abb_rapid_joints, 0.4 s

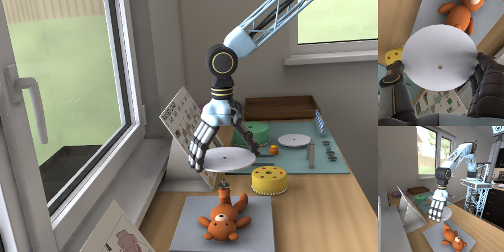R joints -40 53 -6 74 6 52 -16, 725 490 947, 2 2 -100, 66 75 3, 152, tips 0 -99 172, 30 89 177, 0 94 176, -30 88 178. Torso joints 556. Camera 235 1447 1398, 51 -81 -31, -86 -51 -9
MoveAbsJ [-39.7,52.7,-5.8,74.2,6.0,51.8,-16.3], vmax, fine, tool0;
g_MoveTo 152.3;
Set_thumb [0.0,-99.1,172.2];
Set_index [30.3,88.7,177.4];
Set_middle [0.0,93.6,176.3];
Set_ring [-30.3,88.3,177.9];
Set_torso [555.9];

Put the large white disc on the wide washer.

MoveAbsJ [-43.9,55.5,-5.8,69.5,5.8,53.6,-11.0], vmax, fine, tool0;
g_MoveTo 151.9;
Set_thumb [0.0,-85.9,177.9];
Set_index [30.3,81.1,179.8];
Set_middle [0.0,86.7,179.0];
Set_ring [-30.3,81.6,180.0];
